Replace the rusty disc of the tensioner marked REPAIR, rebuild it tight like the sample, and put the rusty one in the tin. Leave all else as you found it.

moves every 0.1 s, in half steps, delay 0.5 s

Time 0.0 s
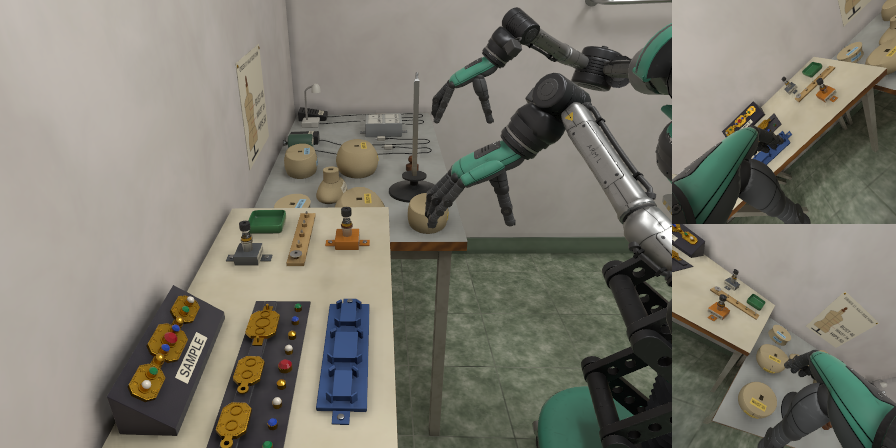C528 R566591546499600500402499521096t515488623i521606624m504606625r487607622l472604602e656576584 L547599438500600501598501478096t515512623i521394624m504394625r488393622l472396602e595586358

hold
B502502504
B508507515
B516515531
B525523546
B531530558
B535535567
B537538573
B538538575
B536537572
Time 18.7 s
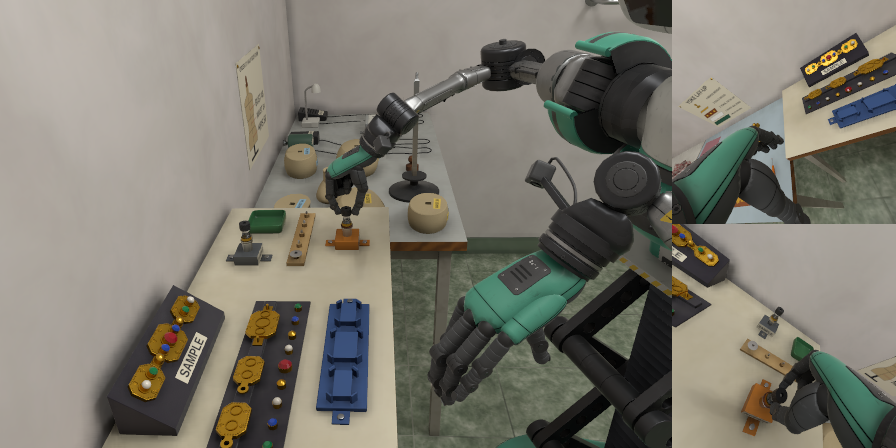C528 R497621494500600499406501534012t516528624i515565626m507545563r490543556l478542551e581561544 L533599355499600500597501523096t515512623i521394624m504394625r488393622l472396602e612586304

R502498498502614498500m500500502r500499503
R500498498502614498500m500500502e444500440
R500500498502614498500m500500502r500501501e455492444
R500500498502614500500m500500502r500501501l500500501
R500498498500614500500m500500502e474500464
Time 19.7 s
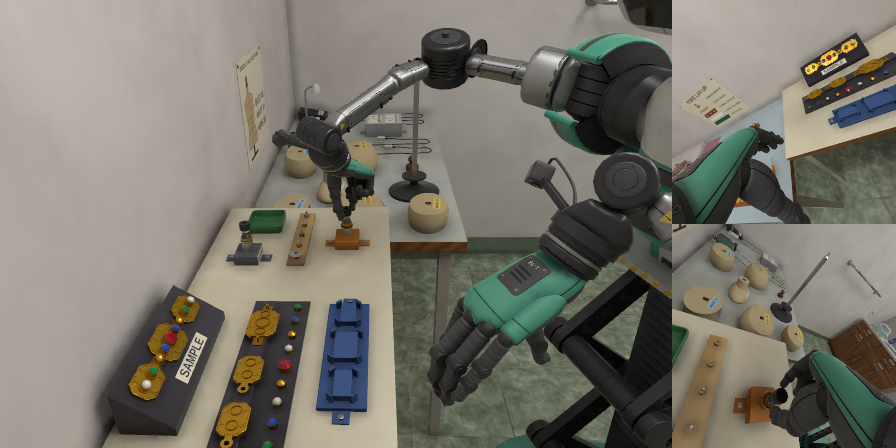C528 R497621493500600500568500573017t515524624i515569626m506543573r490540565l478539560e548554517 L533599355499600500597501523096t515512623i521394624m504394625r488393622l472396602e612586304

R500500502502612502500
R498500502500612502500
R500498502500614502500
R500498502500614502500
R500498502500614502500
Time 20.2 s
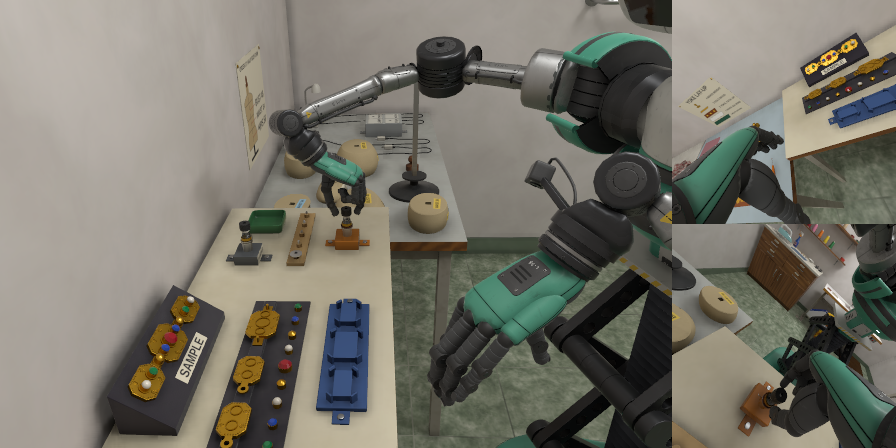C528 R497620493500600500599500484017t515524624i515569626m506543574r490540566l478539560e549558519 L533599355499600500597500523096t515512623i521394624m504394625r488393622l472396602e612586304

R500500500500612502500
R502500500500612502500
R502500502501614504500
R502496500501590504500
R502496498499548504500
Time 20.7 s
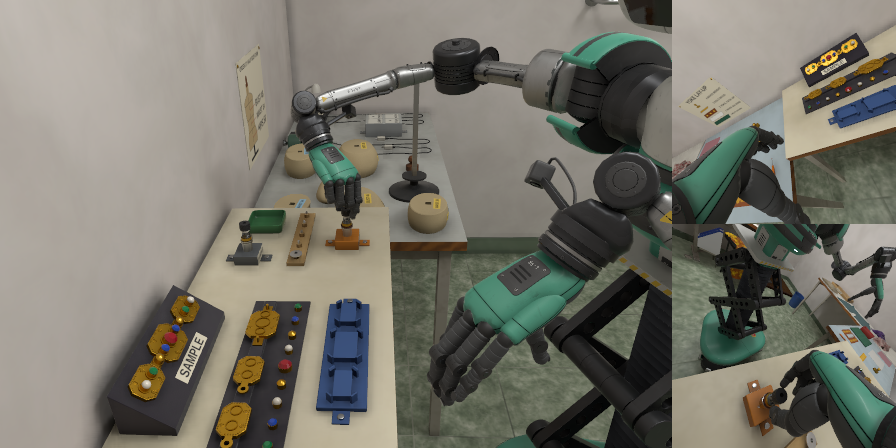C528 R497620494501600501542500409017t515524624i515569626m506543574r490540566l478539560e564560534 L533599355499600500597500523096t515512623i521394624m504394625r488393622l472396602e612586304

hold
hold
R500500500
Rt500503500i500497500
R502500500500498500500t500505500i500495500
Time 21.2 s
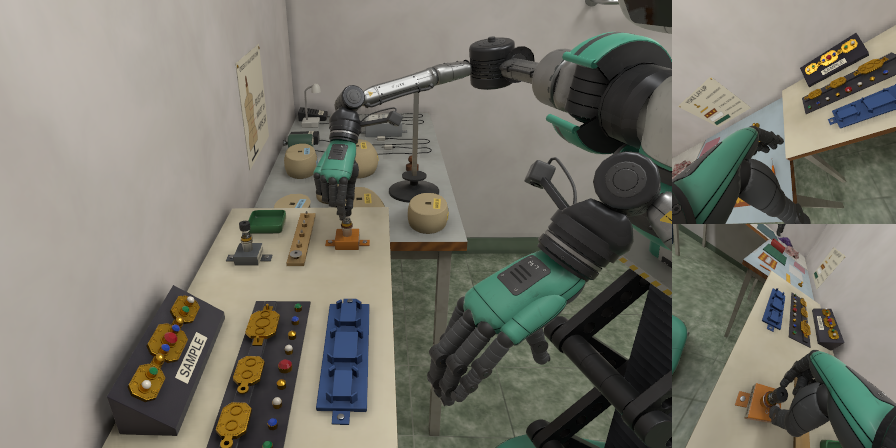C528 R497620494501600500457500410017t515524624i515569626m506543574r490540566l478539560e582562544 L534599355499600500597501523096t515512623i521394624m504394625r488393622l472396602e612586304

R500500500500496500500i500494500
R500500500500490500500t500504500i500494500
R500500502500482500500t499504500i500494500
R500500502500464500500t499504500i500494500
R500500500500444500500t500502499i501495498
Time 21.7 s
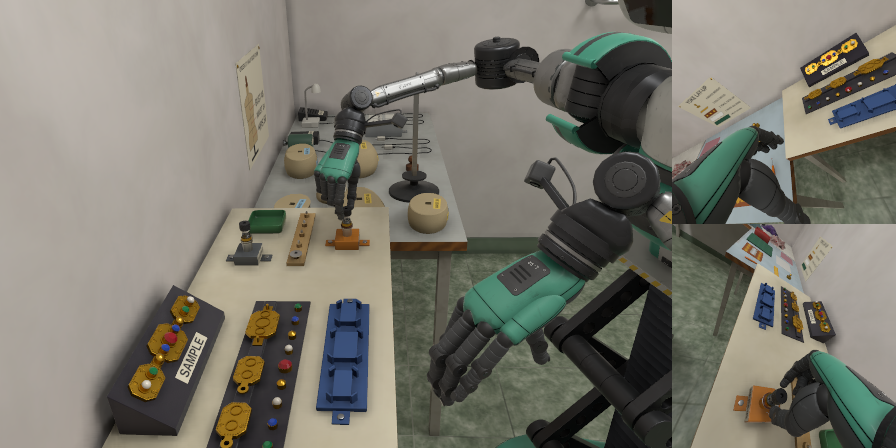C528 R497620494500600500455500411015t515526624i515568626m506543574r490540566l478539560e583562545 L533599355499600500597500523096t515512623i521394624m504394625r488393622l472396602e612586304

R500500500500418500500t500508497i502489496m500500498r500501498l501501498e430490467
R500500500500396500500t501514496i503484494m500500497r500500497
R500498500500384500500t501514495i503483494l501500497
R500498498500382498500t501513496m500500497r500500497l501500497e409488427
R502498500500382498500m500500497r500500497
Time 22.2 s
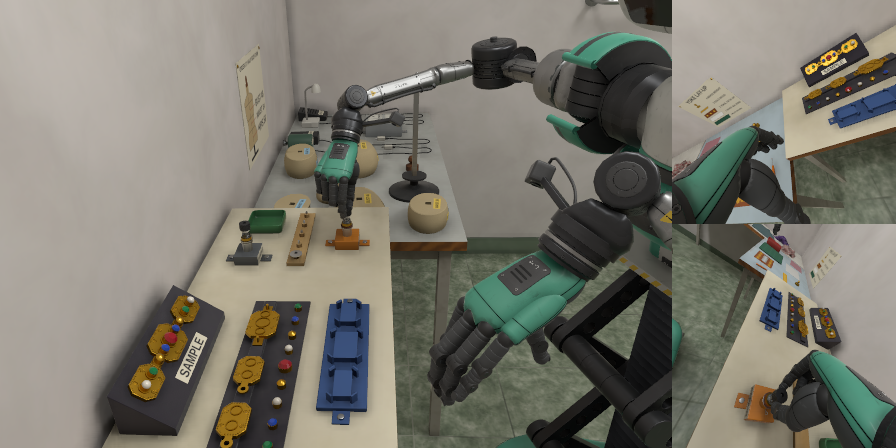C528 R497620494500600500473500404007t515531625i515562627m506543574r490540566l478539560e577561542 L533599355499600500597501523096t515512623i521394624m504394625r488393622l472396602e612586304

R502498500500382500500m500500497r500500497l500500498
R502498500500382500500m500500497r500500497l500500498
R502498500502382500500
R502498500502382500500t502513496m500500497r500501497l500501498e471484460
R500498500500382500500
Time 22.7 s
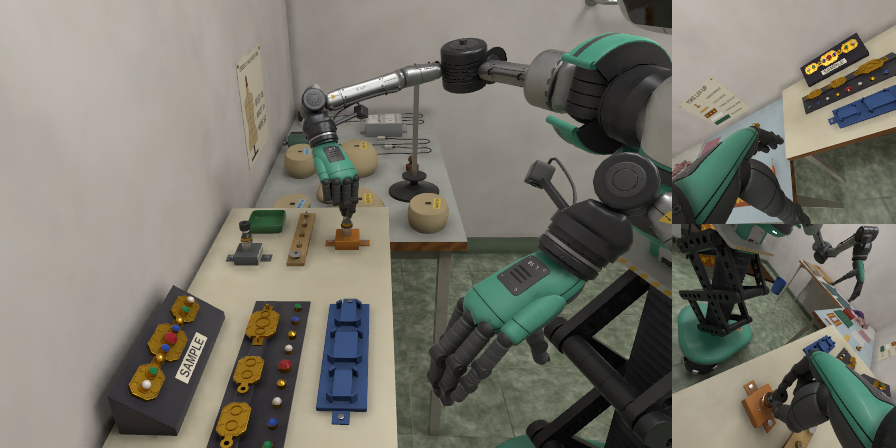C528 R497621494500600500559500419006t515532624i516561626m507544571r490540562l479539556e556559528 L533599355499600500597501523096t515512623i521394624m504394625r488393622l472396602e612586304

R500498500500382498500i502485495m500500497l500501498e494468485
R500498502500382498500
R500498502500382500500m500501498r499501499
R500498502500382500500e525478530
R500498502498384500500m500501499r500501499l500501499
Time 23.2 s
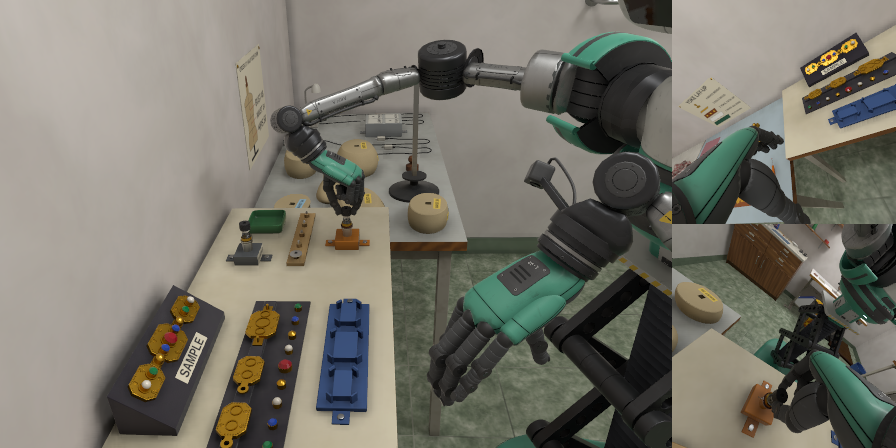C528 R497621493500600500600500509006t515532624i516561625m507544566r490541558l479540553e547556516 L533599355499600500597500523096t515512623i521394624m504394625r488393622l472396602e612586304

R500498502498384498500
R500498502500384500500
R500498502500382500500
R500498500500382500500
R500500500498382500500
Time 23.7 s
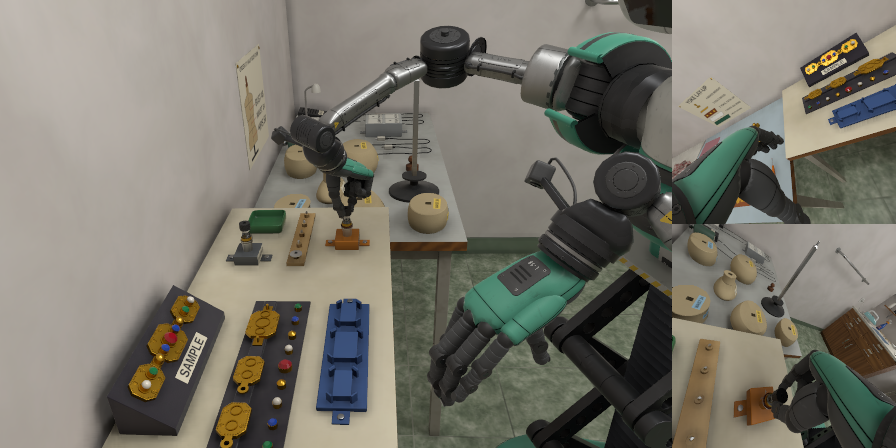C528 R497621494500600500544500590006t515531624i516561625m507545563r490542557l478541552e551550521 L533599355499600500597500523096t515512623i521394624m504394625r488393622l472396602e612586304

R500500500498382500500
R500498500498382500500
R500498500500384500500
R500498500498392500500
R500498502498428500500
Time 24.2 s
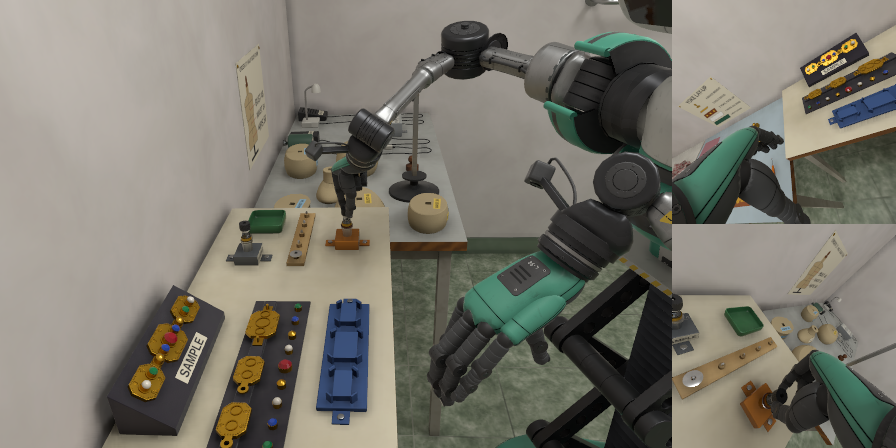C528 R497620494500600500447500585007t516531624i516560625m507545563r490542556l478542551e568554537 L533599355499600500597500523096t515512623i521394624m504394625r488393622l472396602e612586304

R500498502498468502500
hold
hold
hold
hold
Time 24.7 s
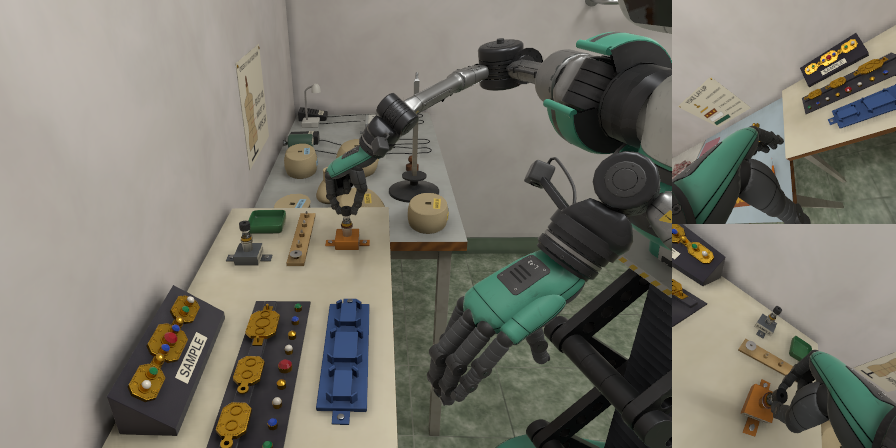C528 R497620494500600501400500504007t516531624i516561626m507545563r490542556l478542551e589565547 L533599355499600500597500523096t515512623i521394624m504394625r488393622l472396602e612586304

hold
R502498500500500498500
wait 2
R502498502500502500500t501511497i502488496r500501500
R502498502500504500500t500504499i500495499
R502498502500512500500t500499500i500501500r500499500
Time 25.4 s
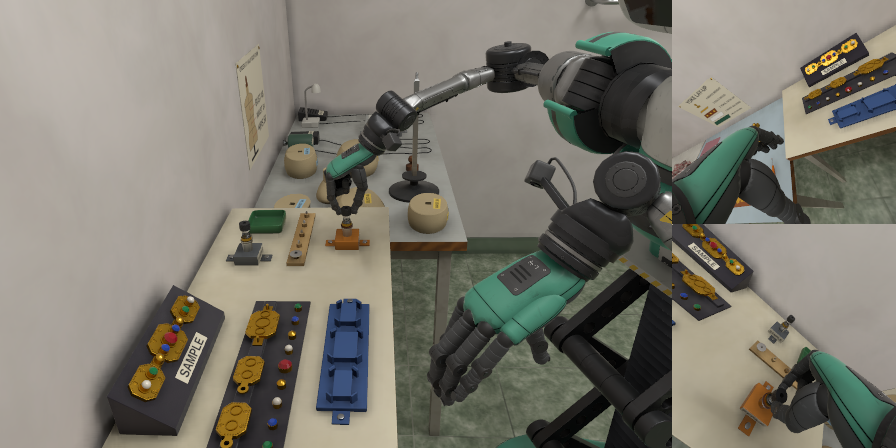C528 R497620494499600500400499498007t516531624i516561626m507545563r490542556l478542551e590565547 L533599355499600500597500523096t515512623i521394624m504394625r488393622l472396602e612586304

R502498500500526500500i500501500r500499500
R502498500500558500500t500498500i500501500
R502500500500590500500t500498500i500502500
R500500500502608500500t500495500i500505499m500500501r500500501l500500501
R500500500502614500500i500506499m500498504r500499502l500498504
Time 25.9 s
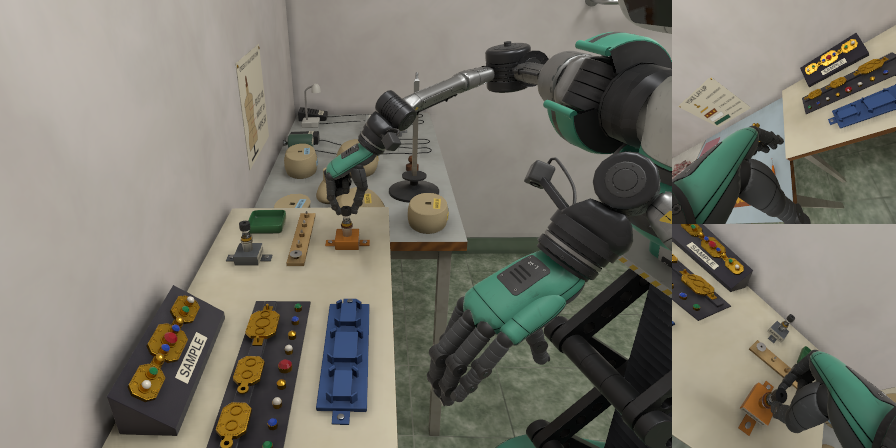C528 R497620494500600500400500499007t516531624i515561626m507545563r490543556l478542551e589565547 L533599355499600500597500523096t515512623i521394624m504394625r488393622l472396602e612586304

R500498498502614500500t499497500m500499503r500499506l500499503
R502500498502614500500i499502500m500498508r500499505l501498505e402468431
R502500498502614500500m500500506l501500503
R502498500502614500500i500499500m499500506r500500502l500500503
R502498498502614498500r500500502l500500502
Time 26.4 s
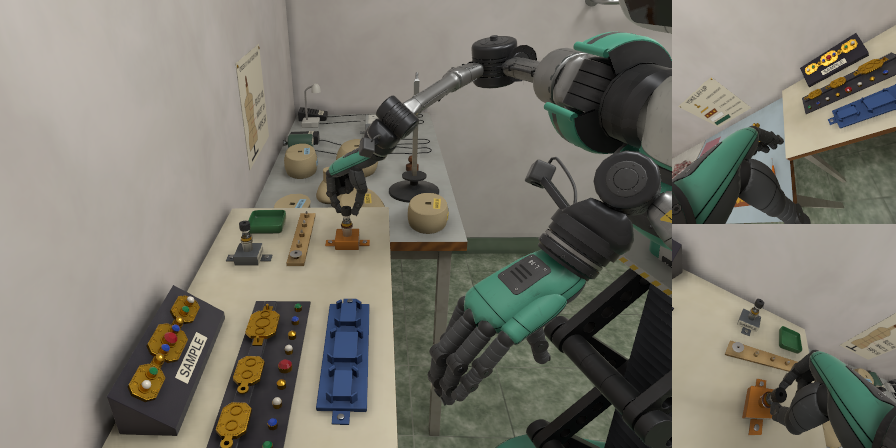C528 R497620495500600499420500560014t516527624i516566625m507545564r490542557l478542551e574558541 L533599355499600500597501523096t515512623i521394624m504394625r488393622l472396602e612586304

R500500498502614498500m500500502e450494443
R500500498502614498500r500500502e459492448
R500498498500614500500r500500502l500500501
R500498498500612500500e479498469
R500500502500612500500
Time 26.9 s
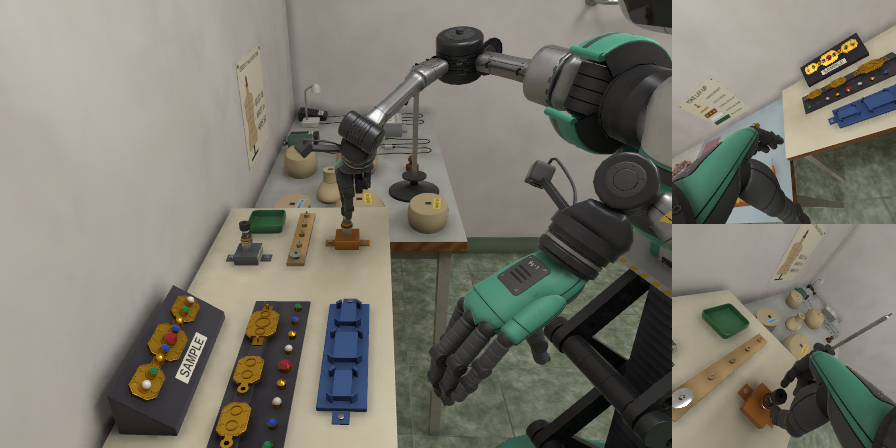C528 R498620494499600500505500600016t515525624i515570625m506543572r491540563l478540557e554554525 L533599355499600500597501523096t515512623i521394624m504394625r488393622l472396602e612586304

R498498500502612502500l501499501
R500500500500612500500
R500500500500612500500e516510524
R500500502500612502500
R500500502500614502500
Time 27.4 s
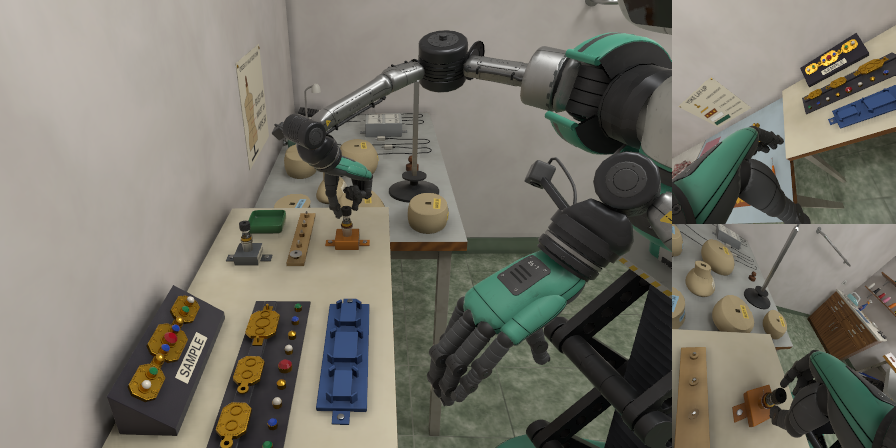C528 R498620493500600500586500551016t515525624i515569625m507543574r491540565l478540559e547553515 L533599355499600500597501523096t515512623i521394624m504394625r488393622l472396602e612586304

R500500502500614502500
R500500502500612502500
R500498502500612502500
R500498502500614502500
R502498500500614502500
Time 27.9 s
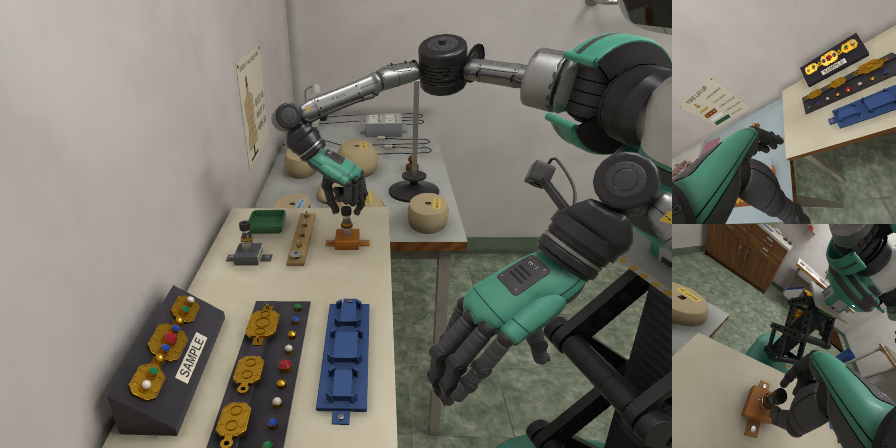C528 R497620493500600500590500457016t515525624i515569625m507543574r491540566l479539560e552556522 L533599355499600500597500523096t515512623i521394624m504394625r488393622l472396602e612586304

R502500500500612502500
R502498500501606504500
R502498500499570504500
R502498498
hold
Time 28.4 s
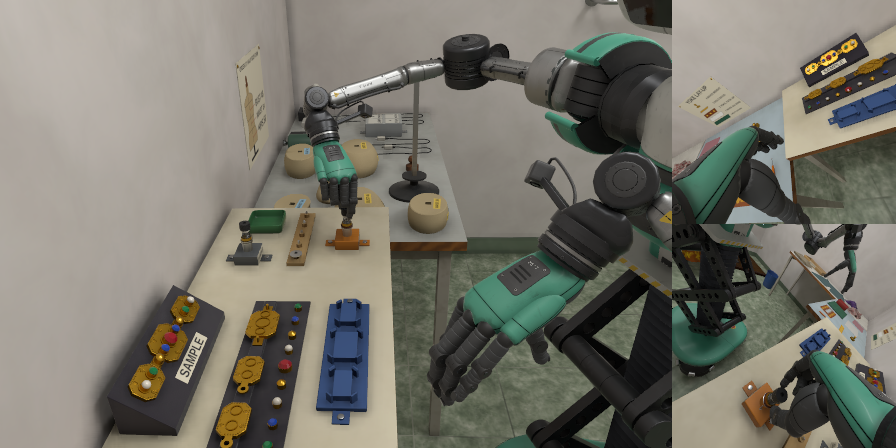C528 R497620494501600501514501401016t515525624i515569625m507543574r491540566l479539560e571559539 L533599355499600500597500523096t515512623i521394624m504394625r488393622l472396602e612586304

hold
hold
Rt500502500i500498500
R500500500500496500500t500504500i500496500
R500500500500490500500
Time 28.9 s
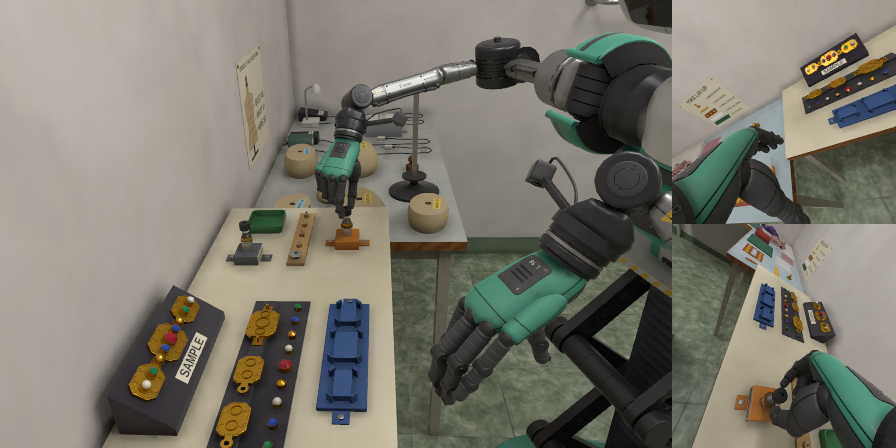C528 R497620494500600500455500411016t515525624i515569625m507543574r491540566l479539560e583562545 L534599355499600500597501523096t515512623i521394624m504394625r488393622l472396602e612586304

R500500498500482500500t500504500i500496500
R500500500500464500500t500503500i500496500
R500500500500444500500t500503500i500496500
R500500500500418500500t500503500i500495500
R500500498500396498500t500503500i499500500e413480449
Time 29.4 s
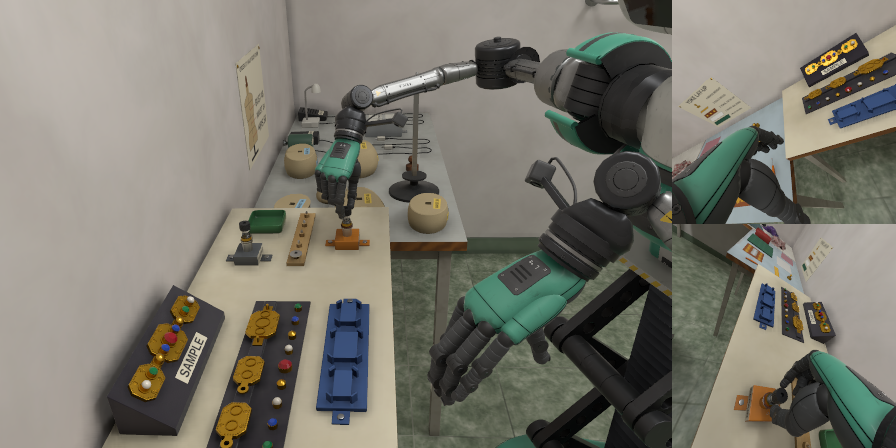C528 R497620494500600500457500410013t515527624i515567625m507543574r491540566l479539560e582562545 L533599355499600500597501523096t515512623i521394624m504394625r488393622l472396602e612586304

R500498498500384498500t499499500i500498499
R500496498500382500500t500505499i501493498l500500499
R502498498500382500500t500511497i502486496m500500497r499500497l500500498
R502498500500382500500t501516495i503483495l501500497e430490428
R502498500500382498500i503485495m500500497r500500497
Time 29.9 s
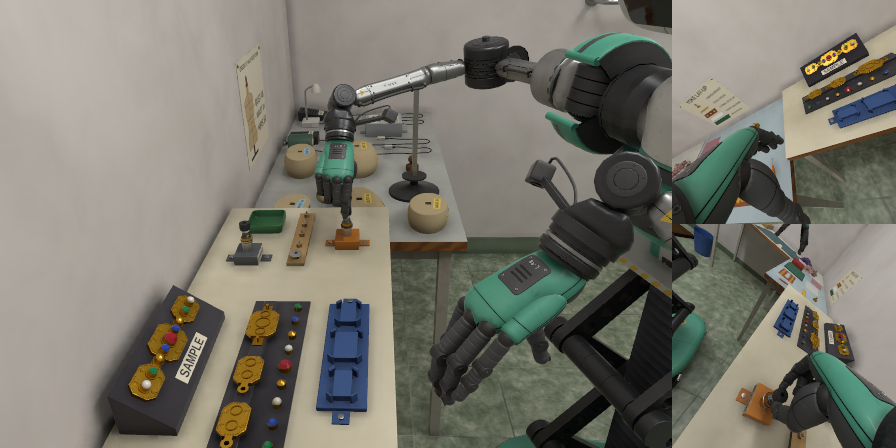C528 R497620494500600500503500400007t516531624i515563626m507543574r491540566l479539560e569559538 L533599355499600500597501523096t515512623i521394624m504394625r488393622l472396602e612586304

R500498500502382500500t501516495m500500497r500500497l501501497
R502498500502382500500i502485495m500500497
R502498500500382500500m500500497r500500497l500500498
R502498502500382500500m500500497r500501497l500500498e496476490
R502498502500380500500
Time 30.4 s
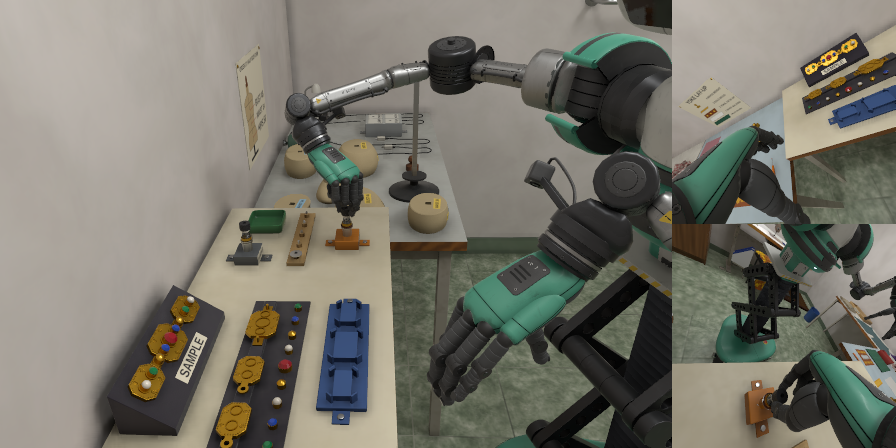C528 R497620494500600499586500450006t515531624i516561625m507543571r490540563l479539557e551557521 L533599355499600500597501523096t515512623i521394624m504394625r488393622l472396602e612586304

R502498502502380502500m500500497r500501498l500501498
R502498502500382502500
R502498502500382500500m500501497r500501498l500501498
R502498502500380500500
R500498502500380500500e552494559
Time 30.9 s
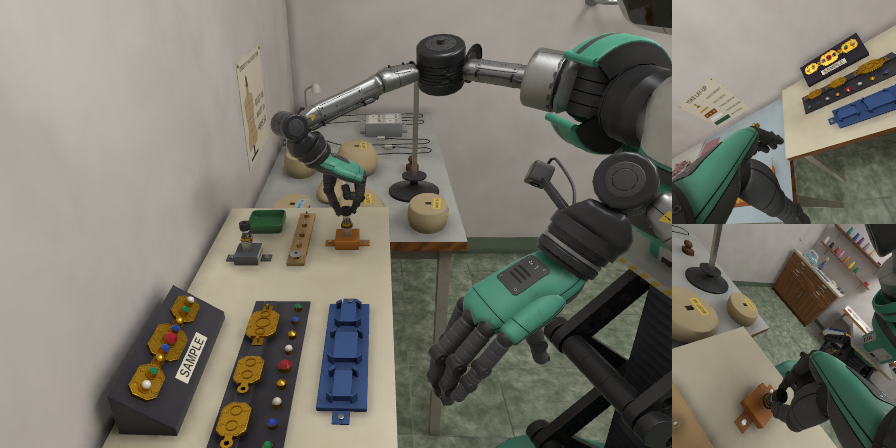C528 R497620494500600499588500547006t516531624i516561625m507543567r490540559l479539554e548553516 L533599355499600500597500523096t515512623i521394624m504394625r488393622l472396602e612586304

R500498502498382502500m500501499r499501499l500501499
R502500500496382501500
R502500500496380501500
R500498500498380502500
R502498500498380502500
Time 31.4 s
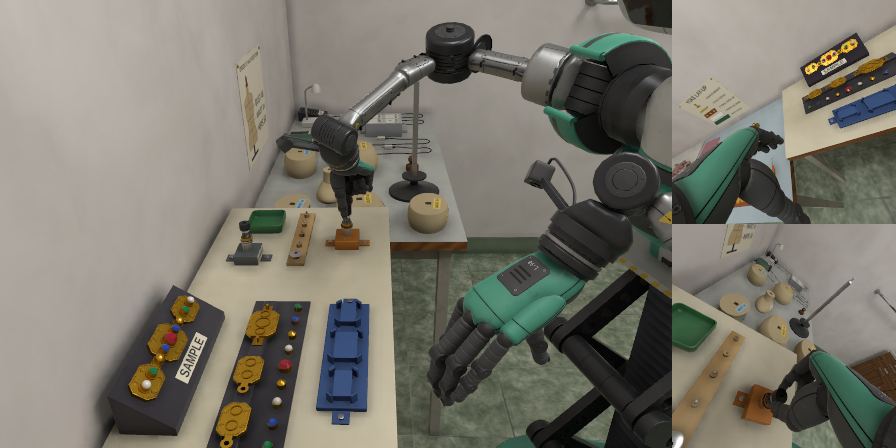C528 R498620494501600500506500600006t516531624i516560625m507544563r490542556l478541551e556551526 L533599355500600500597500523096t515512623i521394624m504394625r488393622l472396602e612586304

R502498500496380503500
R500498500496388503500
R500498500497426505500
R500498500499468504500
hold
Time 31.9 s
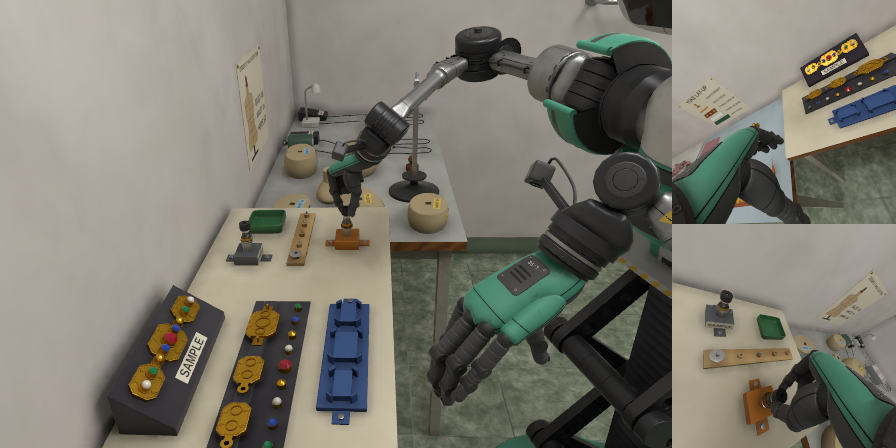C528 R497620494501600501418501558007t516531624i516561625m507545562r490542556l478542551e578559543 L533599355499600500597500523096t515512623i521394624m504394625r488393622l472396602e612586304

hold
hold
R500498502498502500500t500508498i501492498
R500498502498504500500t500499500i500499500
R500498500500512500500i500501500
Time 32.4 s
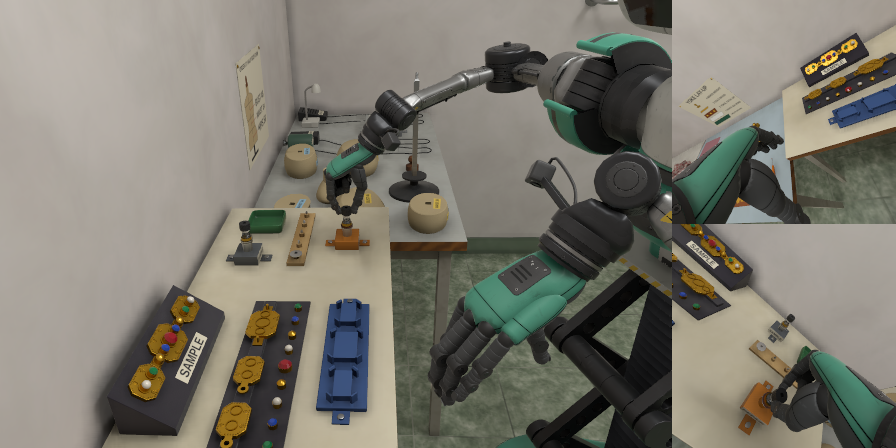C528 R497620494500600501400500497006t517532624i516561625m507545562r490542556l478542551e589565547 L533599355499600500597500523096t515512623i521394624m504394625r488393622l472396602e612586304

R502500500500526500500t500499500i500501500
R502500500500558500500t500498500i500502500
R502500500500590500500t500497500i500503500
R502498498502608500500t499495500i499506499m500499504r500500503l500499503
R500498498502614500500i500506499r500499503
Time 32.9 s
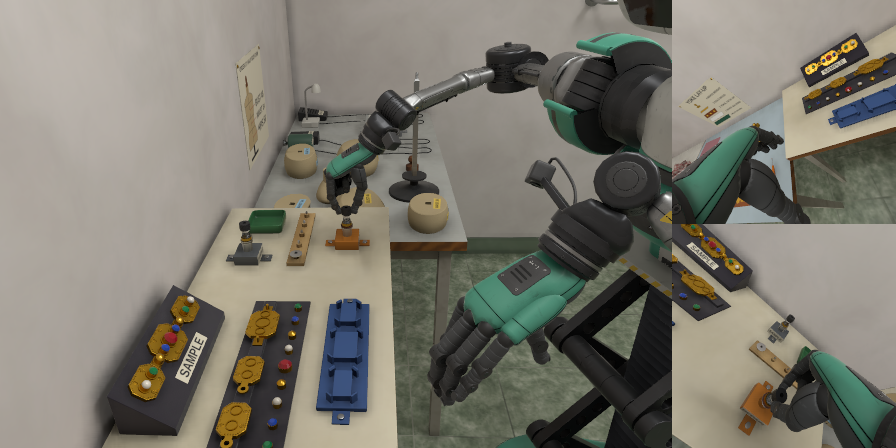C528 R497620494500600500400500499008t517530625i515562626m507545562r490542556l478542551e589565547 L533599355499600500597500523096t515512623i521394624m504394625r488393622l472396602e612586304

R500498498502614502500t499498500i500503500m499500506r500498507l501498506e397454439
R500498498502614502500m499500506r500500504l501499504
R502496500502614500500m500500506r500499503l500500503
R502498498502614498500m500500502r500500502l500500502
R502500498502614498500m500500502r500500502
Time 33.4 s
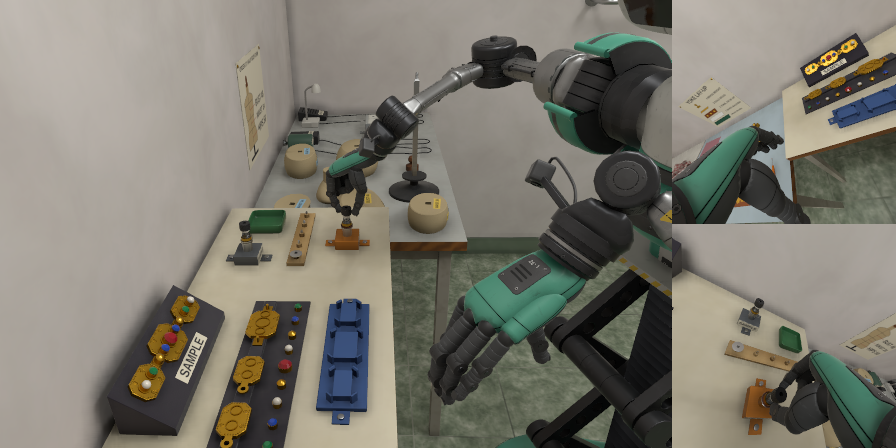C528 R498620494500600499420501560015t516526625i515567625m507545564r490542557l478541552e574558540 L533599355499600500597501523096t515512623i521394624m504394625r488393622l472396602e612586304

R499500496502614500500m500500502r500500502e448500441
R500500498500614500500r500500502l501500501e460496450
R500498498500612500500
R500498500500612500500m500500501l501500501
R500500500500612500500e487512484
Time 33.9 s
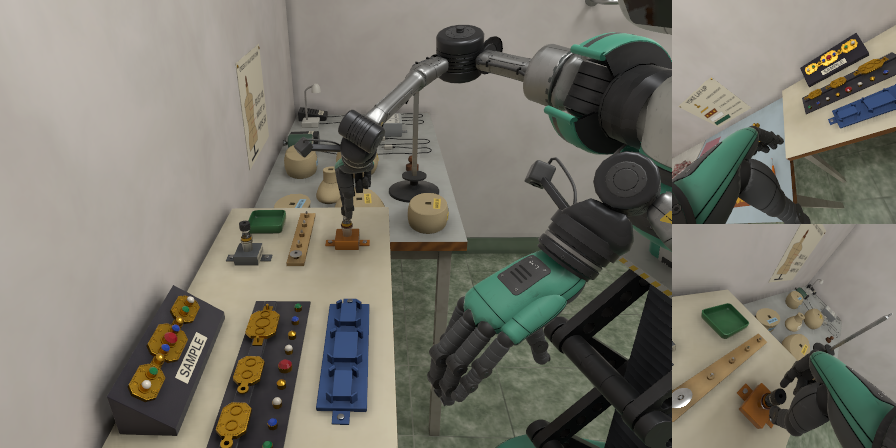C528 R498620494500600500505500600017t515525625i515569626m506544571r490541563l478540558e554553525 L533599355499600500597501523096t515512623i521394624m504394625r488393622l472396602e612586304

R498500500500612500500
R498498500502612502500r500499501
R500500500502612500500
R500500502500614500500
R500500502500614502500
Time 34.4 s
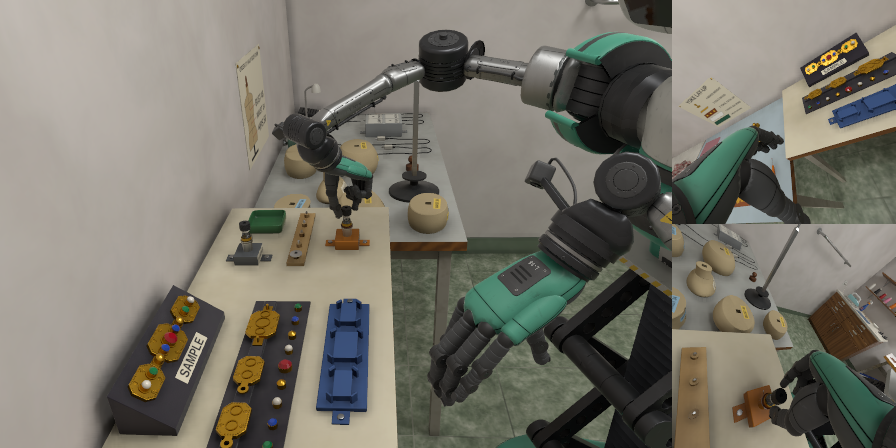C528 R498620493500600500586500551017t515525625i515569626m506544574r490541565l479540559e547555516 L533599355499600500597500523096t515512623i521394624m504394625r488393622l472396602e612586304

R500500502500612502500
R500500502500612502500
R500498502500612502500
R500498502500614502500
R502498500500614502500
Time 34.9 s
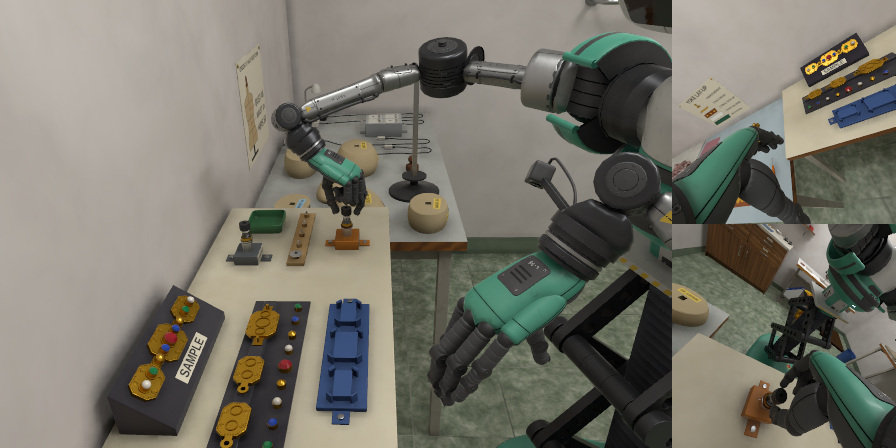C528 R497620493501600500590500456017t515525625i515569626m506544574r490540566l479539559e552558522 L533599355499600500597500523096t515512623i521394624m504394625r488393622l472396602e612586304

R502498500501614504500
R502498500501606504500
R502498500499568504500
R502498498498528502500
hold
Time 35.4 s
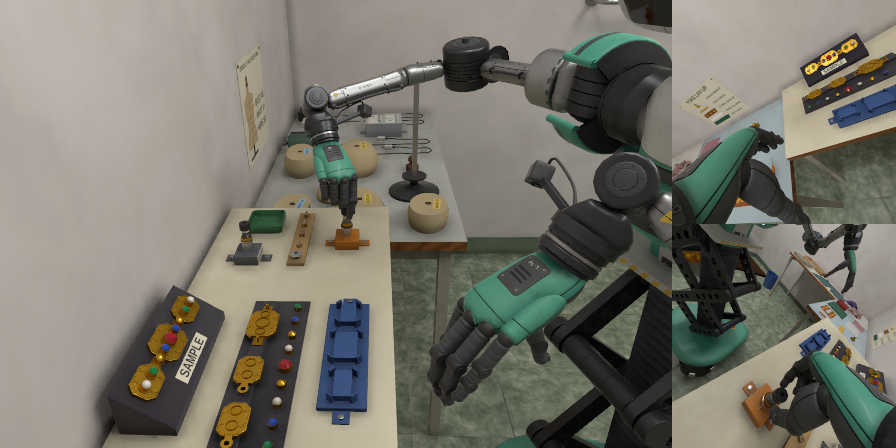C528 R497620494501600501514500401017t515525625i515569626m506544574r490540566l479539559e571560539 L533599355499600500597500523096t515512623i521394624m504394625r488393622l472396602e612586304

hold
hold
R502500500500498500500t500506500i500494500
R500500500500496500500
R500500500500490500500i500494500
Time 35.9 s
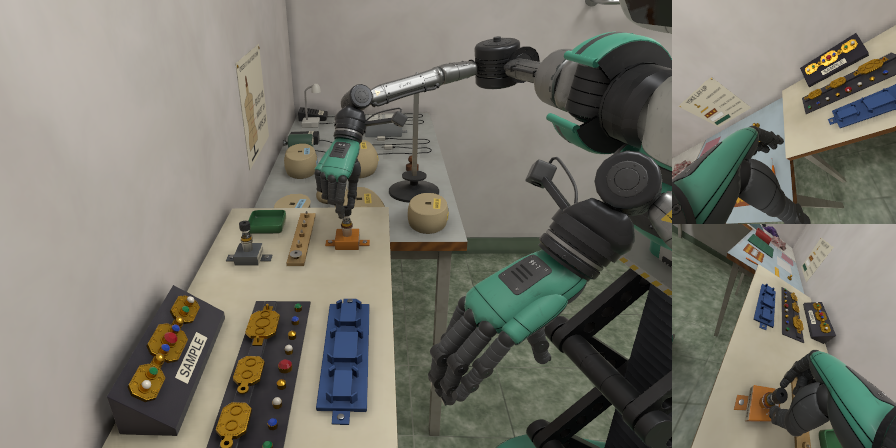C528 R497620494500600500455500411017t515525625i515569626m506544574r490540566l479539559e583562545 L534599355499600500597501523096t515512623i521394624m504394625r488393622l472396602e612586304

R500500500500482500500t499505500i500494500
R500500500500464500500t499501500i500497500
R500500500500444500500t500506498i501493498m500500499r500500499
R500500500500418500500t501512496i502487495m500500497r500500497l500500497
R500500500500396500500t501515495i503484494e413484451
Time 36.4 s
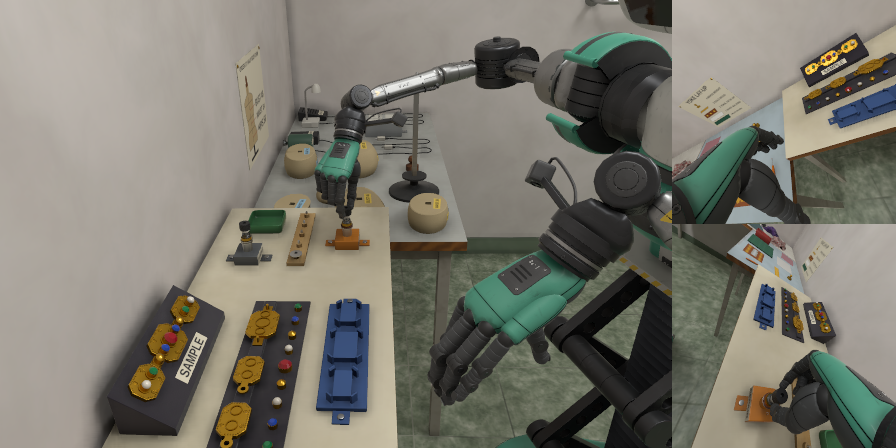C528 R497620494500600500457500410010t516529625i515564626m506544574r490540566l479539559e582562544 L533599355499600500597501523096t515512623i521394624m504394625r488393622l472396602e612586304

R500498498500384500500i503484494m500500497r500500497
R500496500500382500500t501515495i503484494m500500497r500500497l501501498
R502498500500382498500m500500497r500500497l501501498
R502498500500382498500m500500497r500500497l501501498
R502498500500382500500m500500497r500500497l500500498
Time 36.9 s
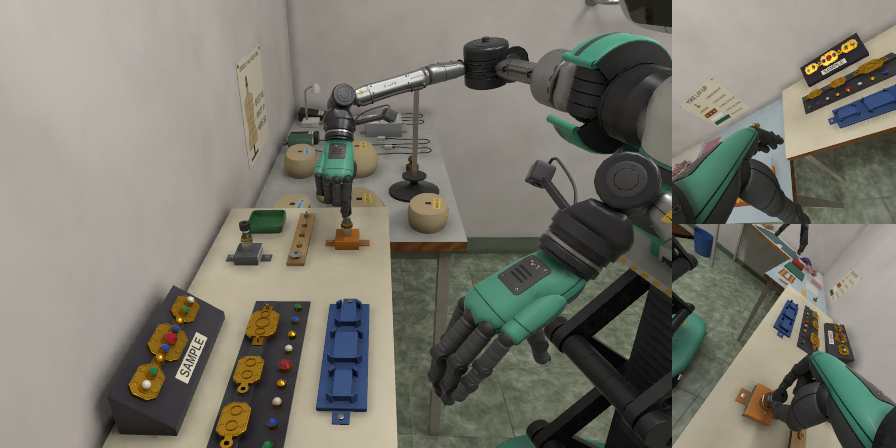C528 R497620494500600500502500400006t516532624i515562625m507544572r490540565l479540558e569560538 L533599355499600500597501523096t515512623i521394624m504394625r488393622l472396602e612586304

R502498500500382500500e461486447
R504498499500382500500m500500497r500501497l500500498
R502498500500382500500
R502498502500382498500i502484495m500500497l500501498e494472487
R502498502502382498500
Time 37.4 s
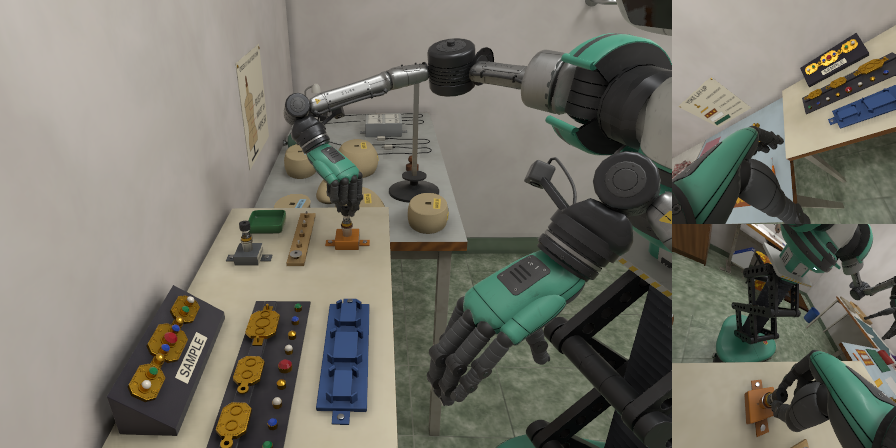C528 R497620493500600499586500450005t516533624i516562625m507544568r490540560l479541554e551559521 L533599355499600500597501523096t515512623i521394624m504394625r488393622l472396602e611587304

R502498502500384500500m500501498r500501499
R502498502500384500500e525478530
R503498504498384500500
R502498502500382498500r499502499
R500498502500382498500
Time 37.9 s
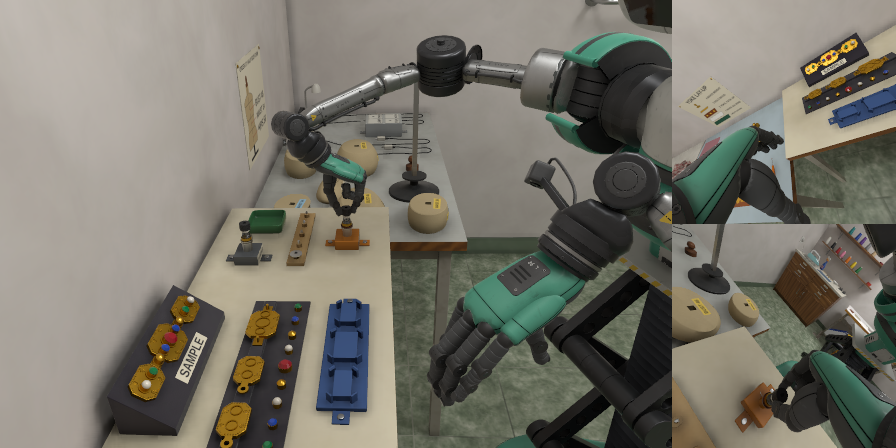C528 R497620493500600500588500548006t515532624i515561625m507544564r490541557l478541552e547553516 L533599355499600500597500523096t515512623i521394624m504394625r488393622l472396602e612586304

R500498502500382500500
R500498502498384500500
R500500500498384500500e595546572
R500498500498382500500
R500498502498382500500
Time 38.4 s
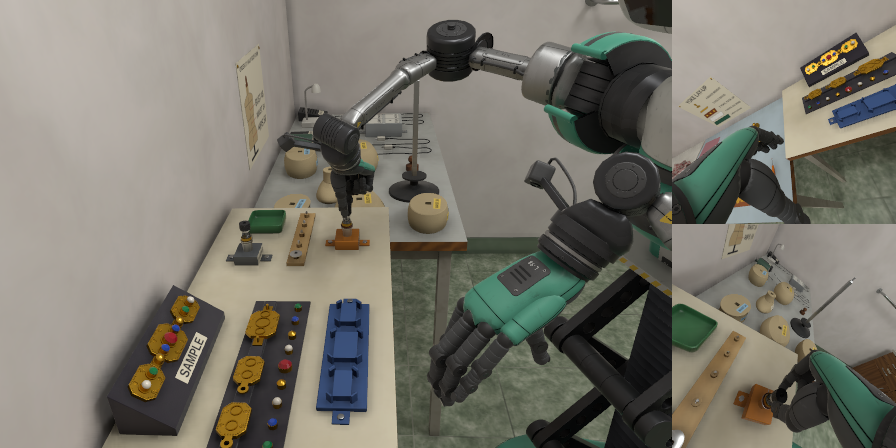C528 R498620494500600500505500600006t516532624i515561625m507545562r490542556l478542551e556550527 L533599355500600500597500523096t515512623i521394624m504394625r488393622l472396602e612586304

R500498502498382500500
R500498500498390500500
R500498502496428501500
R498498502496470501500
hold
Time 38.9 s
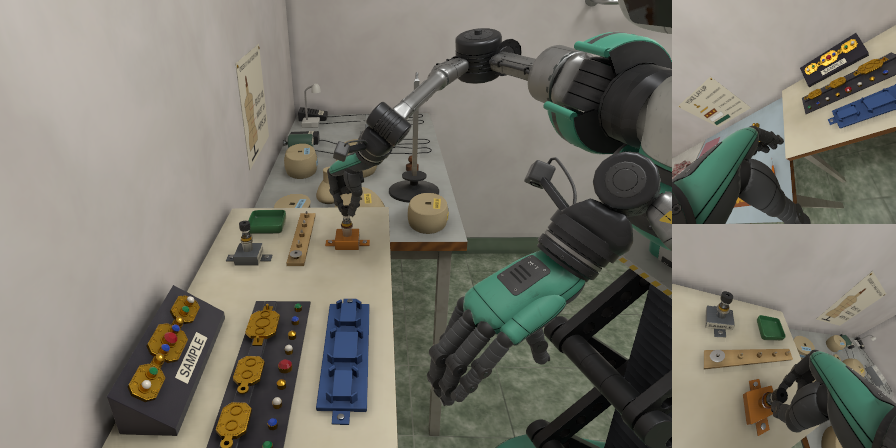C528 R497620494501600500418500557006t516532624i515561626m507545562r490543556l478542551e579560543 L533599355500600500597500523096t515512623i521394624m504394625r488393622l472396602e612586304

hold
hold
R500498500500502500500t500507498i501492497
R500498500500504500500t500501500i500500501
R500498500500512500500t500499500i500501500
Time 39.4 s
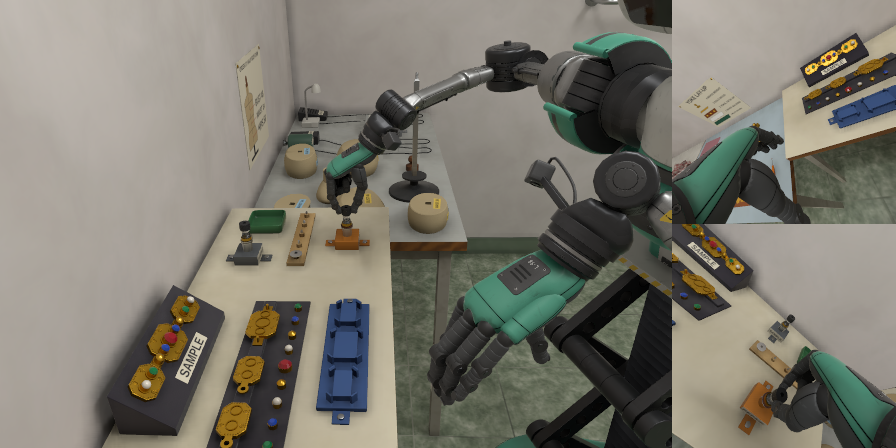C528 R497620494500600500400500497006t516532624i515561626m507545562r490543556l478542551e590565547 L533599355499600500597500523096t515512623i521394624m504394625r488393622l472396602e612586304

R502498500500526500500t500499500i500502500
R502500500500558500500t500498499i500502499
R502500500500590500500t500498500i499502500
R500500500502608500500t500495500i500506499m500499504r500499504l500499501
R500500500502612500500i500505500l501498505
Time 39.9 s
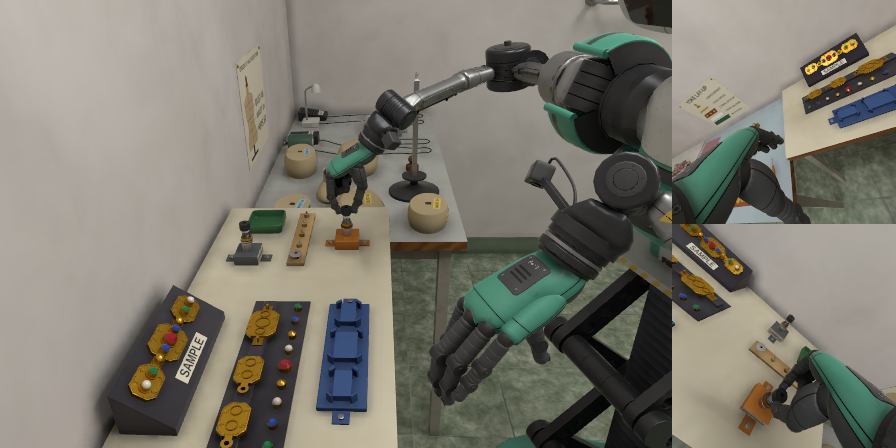C528 R497620494500600500400500501008t516531624i515563626m507545562r490543556l478542551e589564547 L533599355499600500597501523096t515512623i521394624m504394625r488393622l472396602e612586304

R500500500502612500500t499497500i500503499m500499508r500498507l500499504e397464439
R502498500502612500500l500499503
R502498500504612499500i500499500m499500506r500501503l500500502
R502500498502614498500m499499504r500500502
R500500498502614498500m500500502r500500502l501500502
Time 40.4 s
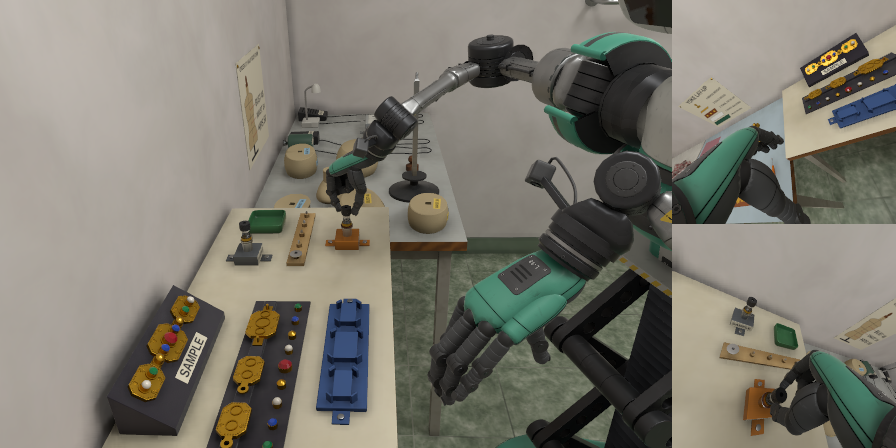C528 R497620494500600499426501567015t516526624i515569625m507544565r490542559l478540553e574559541 L533599355499600500597501523096t515512623i521394624m504394625r488393622l472396602e612586304

R502500498502612498500m500500502e448490441
R502500498502610500500l500500502e459484448
R500496498502612502500r500499501l500500502e468482454
R500498500500612500500
R498498500500612500500
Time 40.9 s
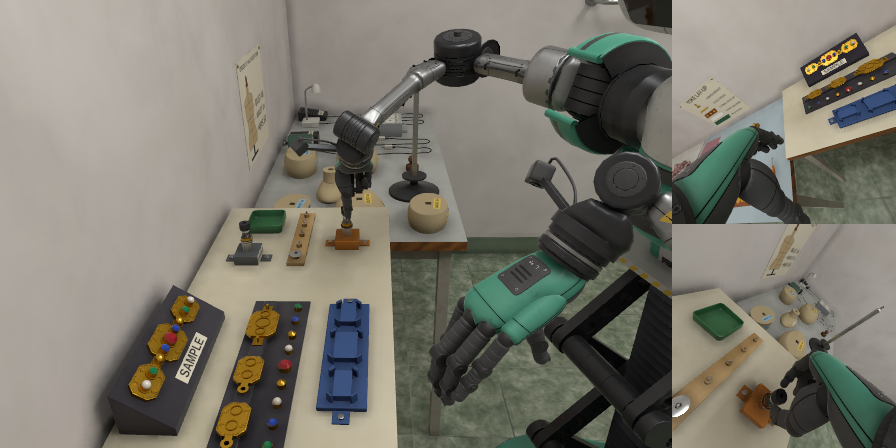C528 R498620494500600500514500599016t515525624i515569625m506543573r490541564l478540557e555555525 L533599355499600500597501523096t515512623i521394624m504394625r488393622l472396602e612586304

R500502500500610500500
R498500500500610502500
R500500502500610502500
R500498502500612500500e524506535
R500498502500612500500
